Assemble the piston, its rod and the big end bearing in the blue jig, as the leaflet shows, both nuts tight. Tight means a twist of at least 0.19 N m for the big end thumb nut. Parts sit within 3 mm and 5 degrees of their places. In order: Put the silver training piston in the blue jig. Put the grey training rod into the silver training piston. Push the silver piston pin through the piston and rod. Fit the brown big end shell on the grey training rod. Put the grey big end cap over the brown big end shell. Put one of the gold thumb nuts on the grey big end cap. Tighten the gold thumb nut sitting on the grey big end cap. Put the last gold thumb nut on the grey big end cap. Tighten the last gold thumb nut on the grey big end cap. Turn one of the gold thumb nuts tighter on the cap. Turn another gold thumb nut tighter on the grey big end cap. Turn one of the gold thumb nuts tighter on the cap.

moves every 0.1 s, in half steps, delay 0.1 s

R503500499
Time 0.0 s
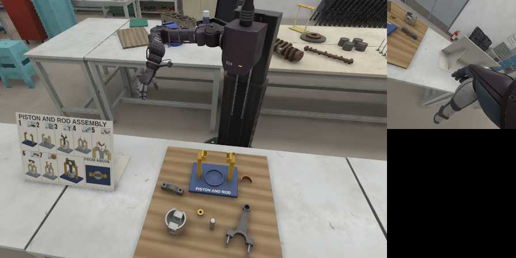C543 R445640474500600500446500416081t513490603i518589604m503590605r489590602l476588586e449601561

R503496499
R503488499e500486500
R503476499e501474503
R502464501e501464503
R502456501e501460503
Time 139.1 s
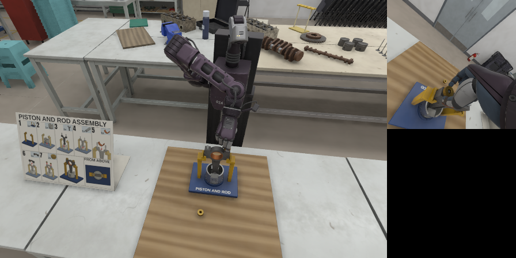C543 R529639383500600501478501402014t512521604i513559605m505536556r492534550l482533545e482576446

R502500501501390498500i499500500m500500504l500500501e412570491
R502500501500390500500m500500504r500501503l500500501
R503500499498390499500t500505500i499495500m500500503r500500503l500500504
R500500500501390498500i500495500
R500500500501398498500i500494500
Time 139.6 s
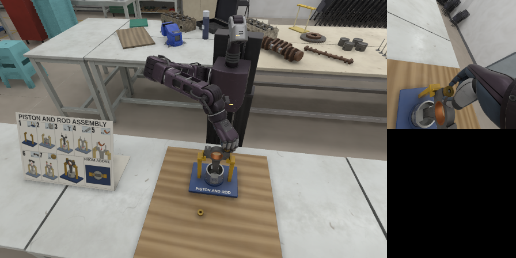C543 R529639383499600501578501437012t512522604i512557606m505536561r492534555l482533549e461601439

R504500502499438497500t500499500i500497499
R504500502498488499500t500504499i501492498r500500499l501500499
R503500503499544502500t501510498i502489497m500500498r500500498l501500498e492462523
R501500503501586503500t501513496i502487496m500500497r500500497
R503498503499606502500l500500498
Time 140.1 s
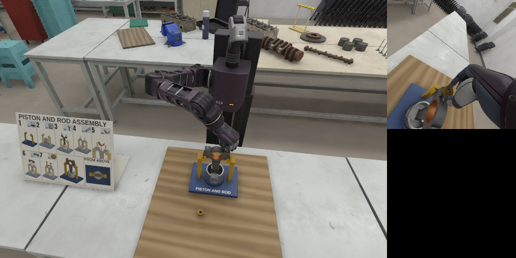C543 R529639383500600500590500457010t512523604i513555605m505536561r492534555l482533549e461604438

R504498502498612499500t503512497m500500497r500500498l500500498
R504498502498610499500r500500498l500500498e566402529
R504498502499610502500t504512497m500500497r500500498l500500498
R504498502499610502500
R504498502497610501500m500500497r500500498l500501498e606452499
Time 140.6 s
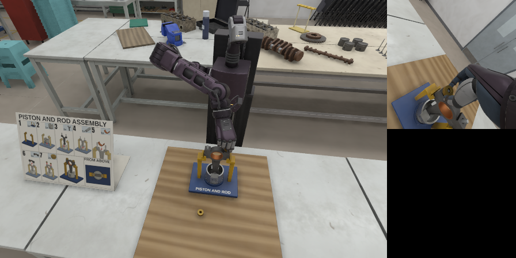C543 R529640383500600502503502400009t511524604i512555605m505536557r492533551l482533546e478577446

R503498499497610501500
R503498499498604504500t503509498i502490498l500500499e593498478
R503498499499564502500t501503499i501497499m500500501r500500501l500499500
R503498499499512502500t500499500i500501500l500499501
R500498500499456502500t500497500i499503500e465496510
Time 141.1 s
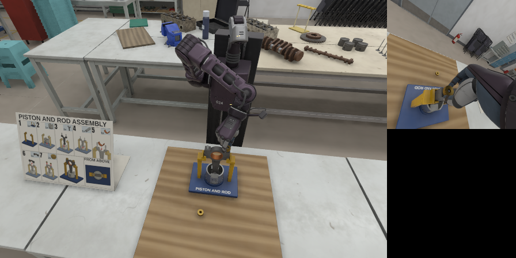C543 R529640383500600501433501426010t511524604i513556605m506536554r492533550l482534544e495575443

R501500503500414500500
R501500503501394498500i500502500e399518516
R499500502499392497500t500498500m500500503r500500502l500500501
R500498500498392499500t501499500m500500504r500500503l500500502
R500500500500390500500m500500505l500500503
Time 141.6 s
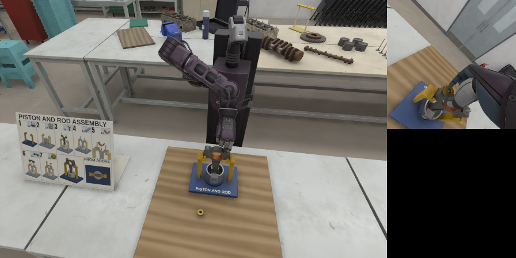C543 R529639383500600501498501400014t511521604i512559605m506536556r492533551l482533546e476579446

R502500501501390498500r499500503
R500500500501390498500t501505500i500495500m500501503l500500503e453590472
R500500500500392500500
R502500501498398499500i500494500
R504502502499436497500t500504500i500499499
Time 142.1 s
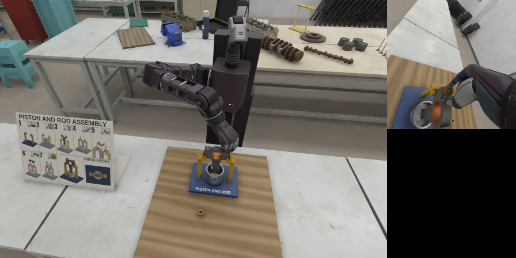C543 R528639383499600501584501445011t512523604i512558606m506537562r491533555l482533550e461601440

R504500502500486500500t500503499i501494498
R503500503499544502500t500508498i501490498m500500498r500501498l501500498e491464520
R504500502499588502500t500511497i502486497m500500497r500500497
R503498503499606502500t501512497i502488497
R504500502500610500500t502511497m500500497r500500498l501500498e540400538
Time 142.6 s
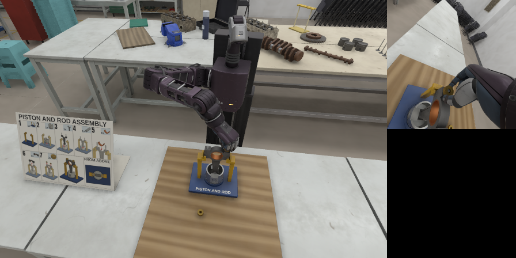C543 R529640383500600501581501441009t512524604i512555606m506537560r491534554l482533549e461599440

R502500501500610500500t503511497i502488496r500500498
R502498501499610502500m500500497r500500498l500500498
R502500501499610502500e600434507
R502500501497610503500m500500497r500500498l500500498
R503498499498610504500
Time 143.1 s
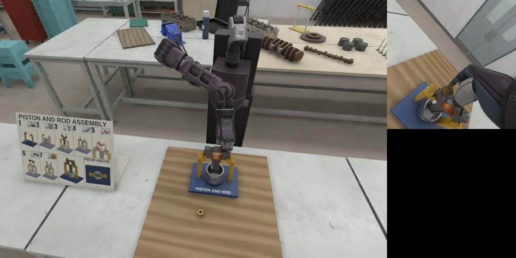C543 R529640383501600502493502400009t512525604i513555605m506537556r492533551l482533546e478577446

R503498499499604502500t502508498i501491498
R502498501499562502500t500503499i500497499m500500501r500500501l500500501e554506483
Rt500499500i500501500
Rt500497500i500503500
Ri500503500
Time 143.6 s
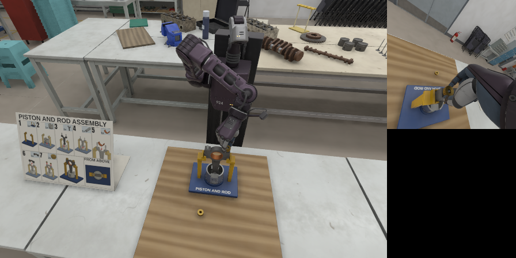C543 R529640383500600500432500427011t511523604i513556605m506537555r492533550l482533546e495575443

R502500501
Rt501498500m500500502r500500501l500500501
Rm500499504r500500502
Rm500500505l500500501
Rr500500502l500500501
